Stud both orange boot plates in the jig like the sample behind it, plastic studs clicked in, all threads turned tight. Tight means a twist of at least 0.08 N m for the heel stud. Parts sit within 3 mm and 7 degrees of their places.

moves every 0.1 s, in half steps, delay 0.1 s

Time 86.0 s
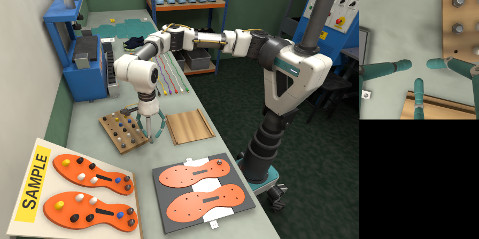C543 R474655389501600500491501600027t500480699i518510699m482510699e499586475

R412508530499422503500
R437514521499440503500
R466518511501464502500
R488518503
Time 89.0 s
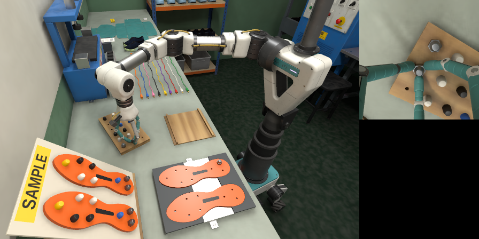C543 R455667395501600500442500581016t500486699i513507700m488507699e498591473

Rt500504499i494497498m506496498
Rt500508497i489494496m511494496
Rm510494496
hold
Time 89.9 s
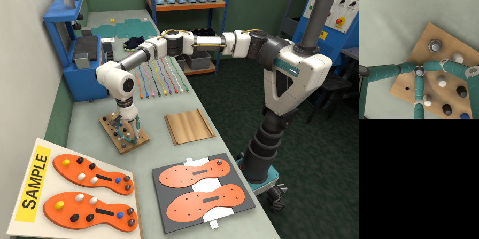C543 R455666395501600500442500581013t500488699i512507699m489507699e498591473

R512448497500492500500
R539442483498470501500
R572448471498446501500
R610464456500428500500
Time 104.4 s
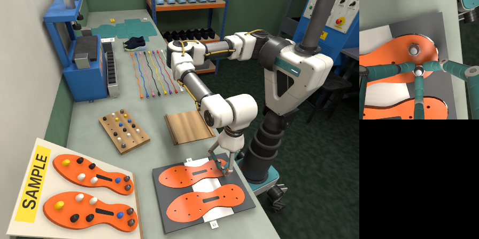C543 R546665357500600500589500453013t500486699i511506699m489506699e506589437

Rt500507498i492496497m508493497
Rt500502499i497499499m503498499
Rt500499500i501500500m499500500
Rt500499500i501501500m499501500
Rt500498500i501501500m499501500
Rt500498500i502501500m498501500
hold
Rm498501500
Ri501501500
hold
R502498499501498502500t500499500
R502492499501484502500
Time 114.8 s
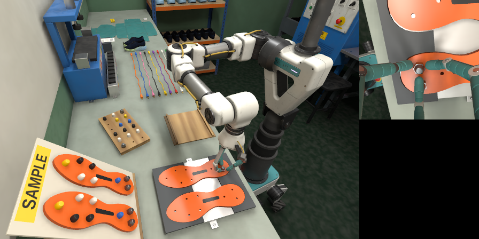C543 R546663358500600500403500526023t500482700i515509699m485509700e506592437

R502502499500370500500
R502510499500398500500
R503512501500434500500
R504508499500466500500
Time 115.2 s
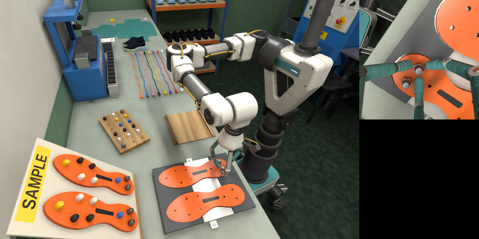C543 R546664358500600500410500456023t500482700i515509699m485509700e506593437

hold
hold
hold
Rt500504500i498498500m503499500
R502498499t500506500i496497500m505497500
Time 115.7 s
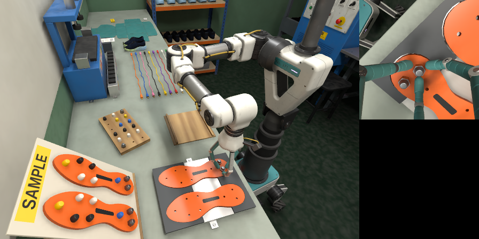C543 R546665358500600499415500447023t500482700i515509699m485509700e506593437

Rt500506500
Rt500506500i496498500m500499500
Rt500504498i496498498m505497498
Rt500509496i490494496m512493495
Rt500511495i488493494m514492494
Ri488493495m513492495
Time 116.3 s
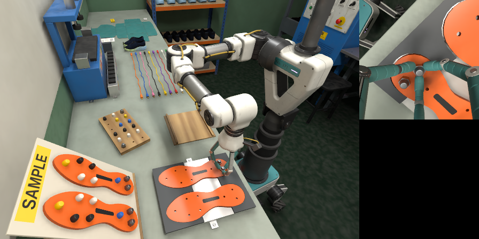C543 R546665357500600499415500447013t500488699i512507699m489507699e506593437

hold
Rt500510497
R502498499500508500500
R502498499500546500500
R502498499500590500500
R502500499500624500500e500496500
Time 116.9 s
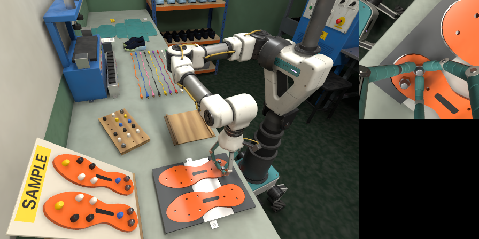C543 R546665357500600499411500454013t500488699i512506699m489507699e506593437

R502500499500636500500
R502498499500640500500
R503498501500640500500t500512496i486494495m513491495
R503498501500640500500t500510497i487495496m510491496
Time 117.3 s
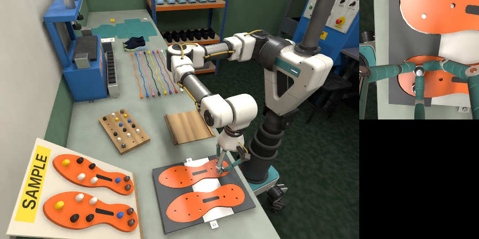C543 R546665357500600499404500527013t500488699i512506699m490508699e506593437

R503500501500640500500t500511496i486495495m512491495
R502498499500640500500t500512495i485493494m514490494
R502498499500642500500t500511496i487494495m512491495
R502498499500642500500t500510497
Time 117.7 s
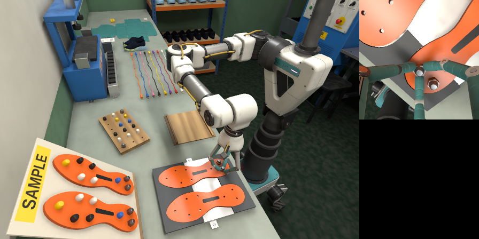C543 R546665358500600499456500590012t500488699i511507699m489507699e506593437

R503498498500640500500t500511497i486493495m513490495
R504498499500640500500t500512496i484492494m515489494
R504498499500640500500t500511496i486493495m513490494
R503498501500640500500t500513496i484492494m515489494e500496500
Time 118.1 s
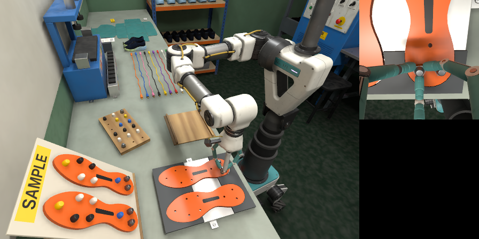C543 R546665357500600500537500593012t500488699i511507699m489507699e506593437

R502498499502640499500t500514495i482491493m517488492
R502500499502640499500t500512496i485494495m514490494
R502500499500640500500t500510497i487494496m512491495
R502498499501640502500t500509497
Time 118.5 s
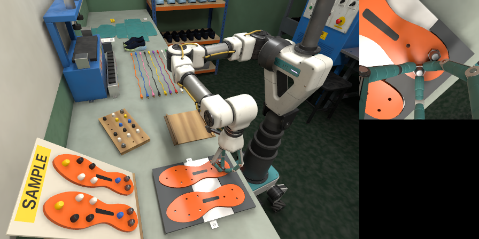C543 R546665357500600500594500535012t500488699i511507699m489507699e506593437

R502498499501634502500t500511496i486493494m513490494
R502500499500594500500t500512495i484492493m515489493
R504500499500550500500t500511496i485493494m513490494
R504498499t500509497i487494495m512491495
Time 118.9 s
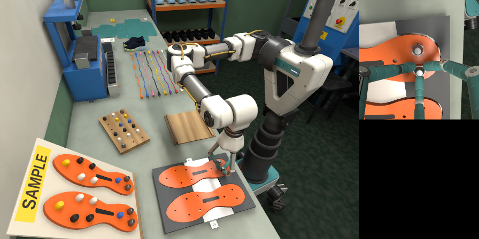C543 R546666357500600500592500460012t500488699i511507699m489507699e506593436

hold
hold
Rt500507498i491496497m509494497
Rt500502499i497499499m503498499
Rt500499500i501500500m499500500
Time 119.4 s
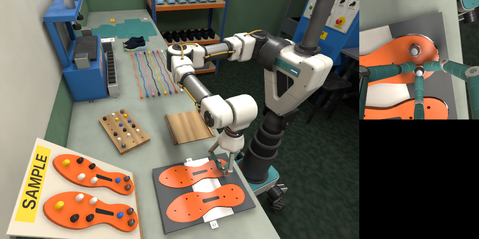C543 R546665357500600500589500453014t500487699i512507699m488507700e506593436

Rt500499500i501501500m499501500
Rt500499500i501501500m499501500
Rt500498500i502501500m498501500
Ri502501500
Rt500498500
hold
Rt500499500
R502498499500498500500t500499500i501500500
R502492499500484500500
R502486499500464500500
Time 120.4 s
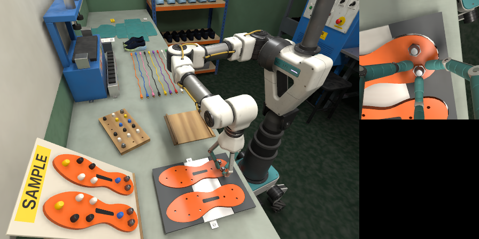C543 R546665357500600500589500454022t500483699i515509699m485509700e506593436

R503486501500426500500
R503490501500392500500
R502496499500368500500
R502498499500358500500
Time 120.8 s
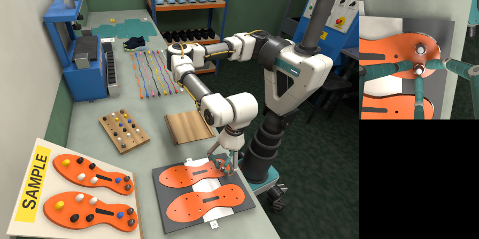C543 R546664358500600500599500489022t500482699i516509699m485509700e506592436

R502498499500356500500
R503498501498356501500
R503498501498356501500
R503498501500356500500
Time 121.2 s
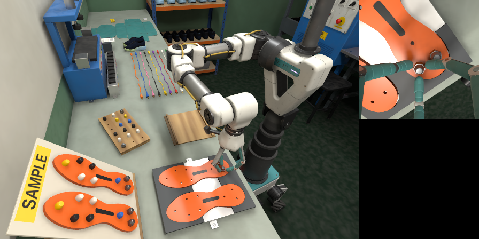C543 R546664358500600500574500567022t500482699i515509699m485509700e506592436

R503498498500356500500
R503498498500356500500
R503500498500356500500
R503500501500356500500
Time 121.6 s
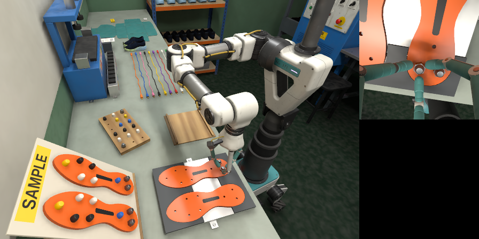C543 R546664357500600500498500600022t500482699i515509699m485509700e506593436

R503498501500354500500
R503498501500354500500
R502498499500356500500
R502498499500356500500
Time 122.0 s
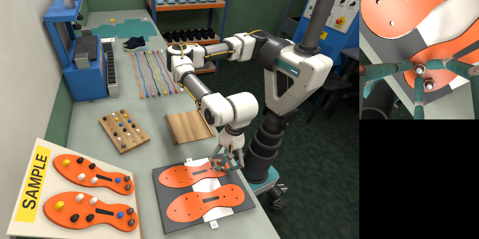C543 R546664358500600500422500563022t500482699i515509699m485509700e506593437

R502498499500356500500
R502500499500360500500
R503506501500384500500
R502512499500414500500
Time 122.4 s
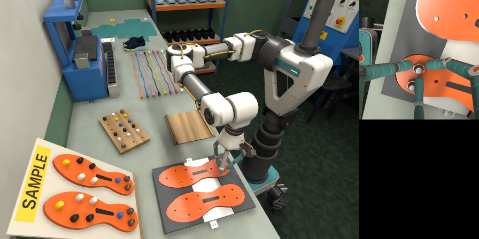C543 R546664358500600500401500483022t500482699i515509699m485509700e506593437

R503510501500452500500
R502504499500478500500
hold
hold
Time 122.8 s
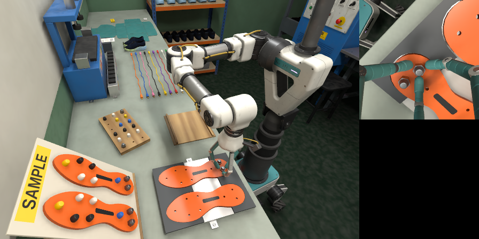C543 R546665358500600500415500447022t500482699i515509699m485509700e506594437

hold
R504498499t500502500i498499500m503498500
R506498498t500505500i496498500m505497500
Rm505497500
R503498498500508500500t500505500i496498500m501500499
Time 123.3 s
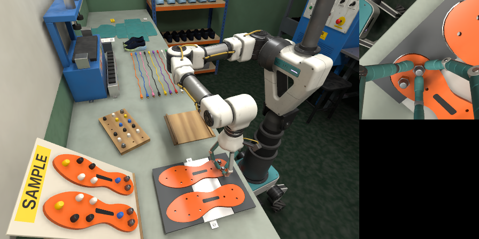C543 R546665358500600500415500447017t500485699i514508699m487507700e506594437

R502500499500546500500t500502499i497498499m505497498
R502500499500592500500t500507497i491495496m512493495e499496503
R502500499500624500500t500509496i488493495m514491494
R503498498500636500500i488494496m513491495
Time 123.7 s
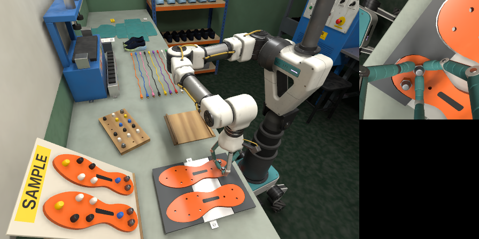C543 R546665357500600500406500467014t500487699i512506699m489507699e506594437

R503498498500640500500
R503498498500640500500t500509497i487495495
R504498499500642500500m511489495
R503498498500640500500m511490495
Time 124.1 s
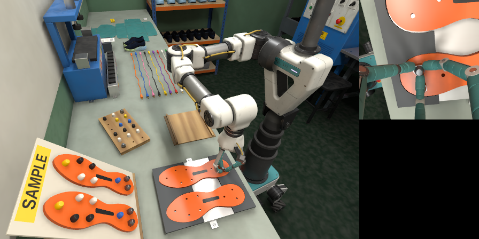C543 R546665357500600500412500547013t500487699i512506699m490507699e506593436

R503498501500640500500t500510497i486494495m513490494
R502498499501640502500t500511496i485493494m515489493
R502498499501642502500t500513496i483492494m517488493
R503498498501642502500t500511496i485493494m515489493
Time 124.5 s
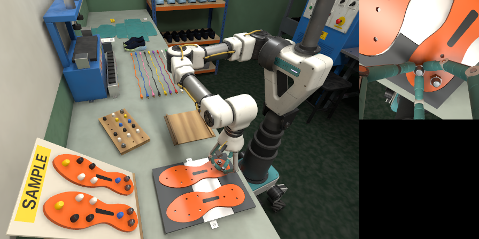C543 R546666357500600500475500597013t500487699i511506699m489506699e506594437

R502498499500642500500t500513496i483492494m517488493
R503498501500640500500i483492493
R503498501500640500500
R504498499501640502500t500511496i485493494m515489493
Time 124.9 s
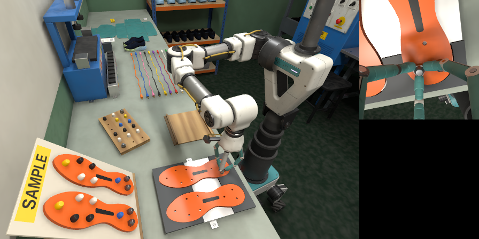C543 R546666357500600500556500583012t500487699i511506699m489506699e506594436

R503500498501640502500t500508498i488496496m512491495
R502500499500640500500t500509497e500496500
R502500499500642500500t500510497i486494495m514490494
R502498499500634500500t500512496i484493494m516489493
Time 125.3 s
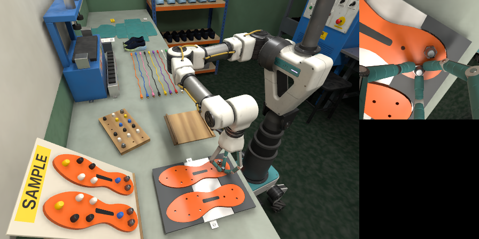C543 R546666357500600500599500514013t500487699i512506699m489506699e506594436

R502498499500594500500i483492493m517488492
R502498499500550500500t500510497i486494495m514490494
Rt500508497i488495496m512491495
hold
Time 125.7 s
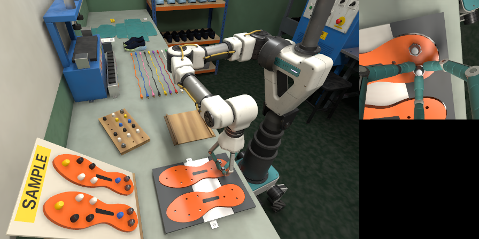C543 R546666357500600500589500455012t500487699i511506699m489506699e506594436

hold
Rt500506498i491496497m509493497
Rt500502499i497499499m503498499
Rt500499500i501500500m499500500
Rt500499500i501501500m499501500
Rt500498500i501501500m499501500
Rt500498500i502501500m498501500
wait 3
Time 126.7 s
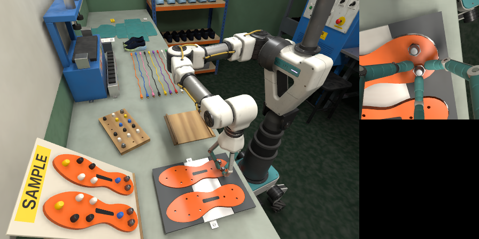C543 R546666357500600500588500453020t500483699i515508699m486508700e506594436

Rt500501500
R504498499500496500500
R504492499500484500500
R504486499500464500500
R502486499500426500500t500499500m499501500
R502490499500392500500i500501500
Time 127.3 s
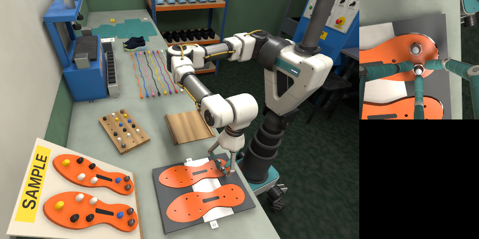C543 R546664357500600500594500465020t500484699i515508699m486508700e506593436

R502496499500368500500t500498500i501501500
R503498501501358502500
R503500501501356502500
R503500501500356500500
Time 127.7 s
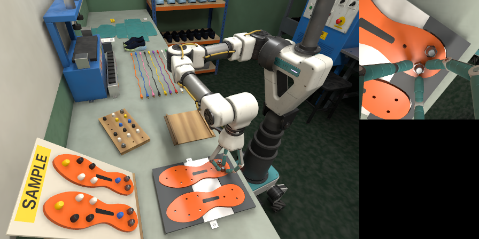C543 R546664357500600500592500540023t500482699i516509699m485509700e506593436

R503498498500356500500
R502498499500356500500
R503498501498356501500
R503498501500356500500
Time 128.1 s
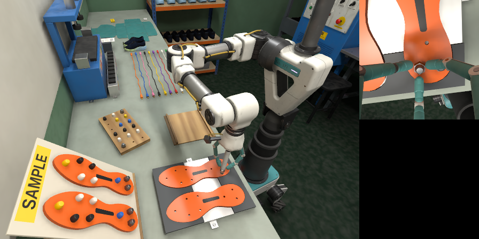C543 R546664357500600500530500595023t500482699i516509699m485509700e506593436

R503498501500356500500
R502498499500356500500
R503498498500356500500
R502498499500354500500
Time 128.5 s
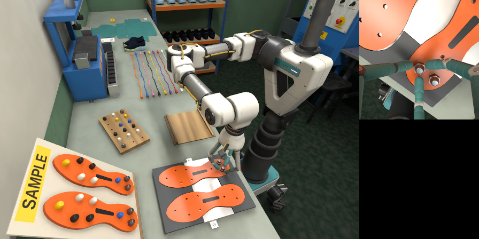C543 R546664357500600500447500585023t500482699i516509699m485509700e506593436

R502498499500354500500
R502500499500356500500
R503500501500356500500
R504500499500360500500
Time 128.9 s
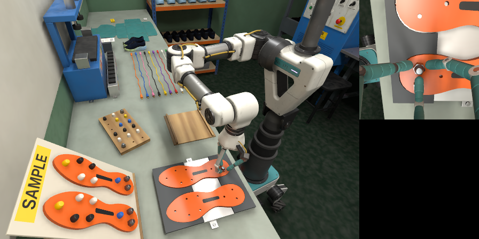C543 R546664357500600500401500515023t500482699i516509699m485509700e506593436

R503504498500384500500
R502510499500414500500
R502510499500452500500
R502506499500478500500
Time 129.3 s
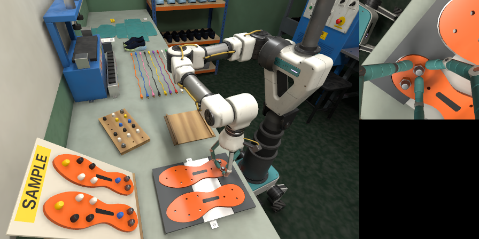C543 R546665357500600500413500452023t500482699i516509699m485509700e506594436

hold
hold
hold
Rt500504500i496498500m505497499
Rt500509501m505497500
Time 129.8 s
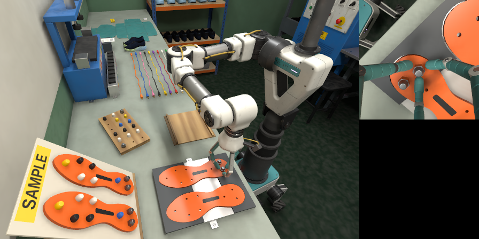C543 R546666357500600500415500447022t500482699i515509699m485509700e506594437

R503498501t500503501i496498500m505497500
Rt500498500i496498500m499500500
Rt500504499i499499500m503498499
Rt500512496i490494496m512493495
Rt500517494i483490492m519489492
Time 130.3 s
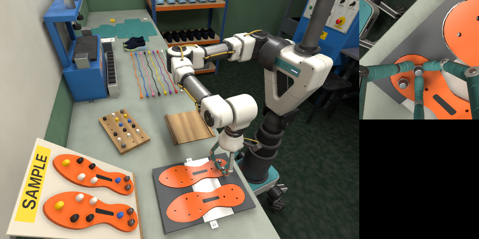C543 R546666357500600500415500447016t500485700i512507700m487507700e506594437

Ri482490492
R502498499t500514495m518488492
hold
R502498499500524500500
R502498499500568500500
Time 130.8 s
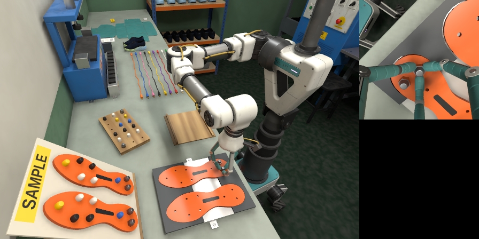C543 R546666357500600500415500447012t500488699i511507699m489507699e506594437

R502498499500608500500
R502498499500628500500
R502498499500634500500
R503498501500636500500
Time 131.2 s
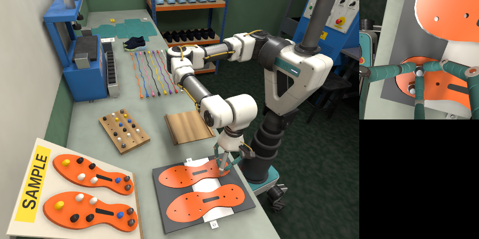C543 R546666357500600499400500505012t500488699i511507699m489507699e506595437

R503498501500638500500
R502500499500638500500t500516494i479491491m518485491
R502500499500638500500t500515495i480491492m518487492e500496500
R502498499500636500500t500514496i482492493m517488493
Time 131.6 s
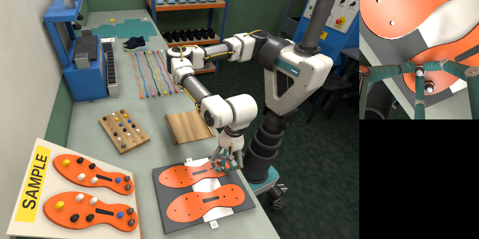C543 R546666357500600499435501576012t500488699i511507699m489508699e506595437

R503498501500636500500t500515495i481491492m518487492
R504498499500636500500t500514495i482492492m517488492
R504498499500638500500
R503498498502638499500
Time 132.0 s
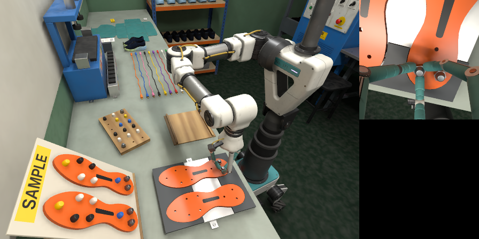C543 R546666358500600499511501599012t500488699i511507699m489508699e506594437

R502498499502622499500
R502498499501592502500
R503498501501566502500
R503500501501552502500t500514495i481493493m518486492
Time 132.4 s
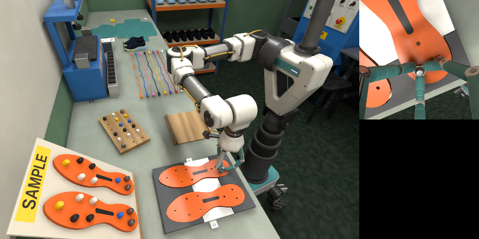C543 R546666357500600500571500571012t500489699i511506699m489508699e506595437

R502500499500542500500t500516494i478492491m520484490
R502500499500530500500t500518493i476491490m523483489
R502498499500522500500t500513495i482493493m517487492
R504498499500516500500i482492493m517488493
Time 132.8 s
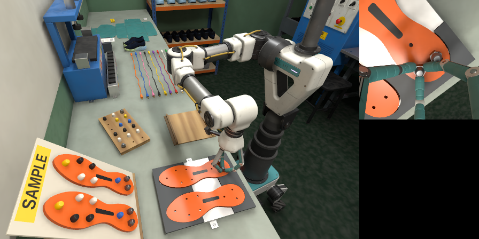C543 R546666357500600500585500552012t500489699i510508699m489508699e506595436

R503498501500516500500
R503498501500516500500
R502498499500522500500
R503498498500530500500
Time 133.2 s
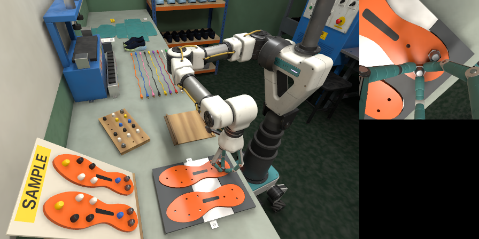C543 R546666358500600500590500543012t500488699i510507699m489508699e506595436

R503498498500540500500
R503498498501544502500
R503498501501546502500
R502498499501546502500
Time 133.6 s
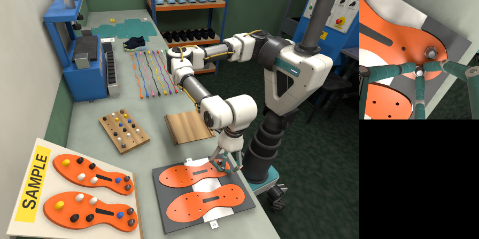C543 R546666357500600500598500521012t500488699i511507699m489508699e506595436

R503498501500546500500t501515495i478492491m519486491
R502498499500546500500t501517494i476491490m521484490
R504498499500546500500t501519493i473490488m523482488
R503498498500548500500t501519493m523481488
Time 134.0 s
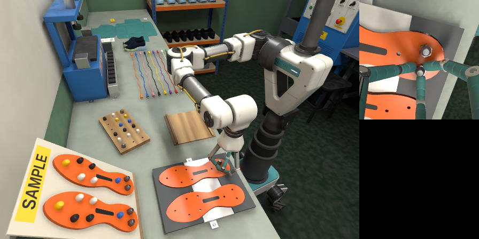C543 R546666357500600500600500494012t500489699i512506699m490509699e506595436

R504498499500542500500t501519493i473492489m522481488
R503498501500532500500t501519493i473493489m521480489
R503498501500522500500
R503498498500518500500
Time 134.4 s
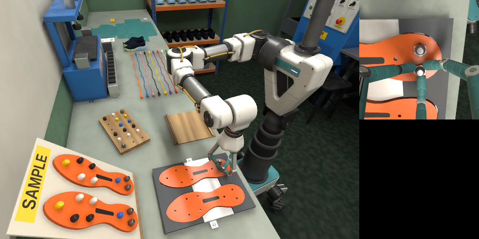C543 R546666358500600500596500471012t500489699i512506699m491509699e506596436

R503498498501516502500t501519493i472494489m520479489
R503498501500498500500
R503498501t501519493i471495489m519478489
hold
